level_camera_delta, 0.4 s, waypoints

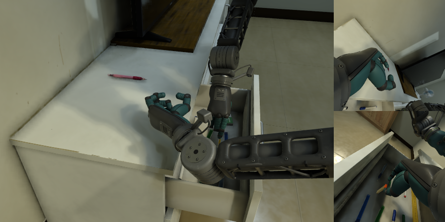R 165 548 662, 1 100 -4, -24 -3 -97, 15, tips 15 26 124, 15 68 125, 6 44 71, -10 40 65. L 12 369 590, 22 -6 97, 97 -9 -23, 14, tips 18 -26 107, 17 -67 108, 7 -43 74, -10 -40 66. Camera 918, 0 58 81, 100 0 0

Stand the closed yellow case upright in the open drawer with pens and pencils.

R499424501501500500499t500500500i500500500m500500503r500500500 L500500500500500500501t500500500i500500500m500500500r500500500
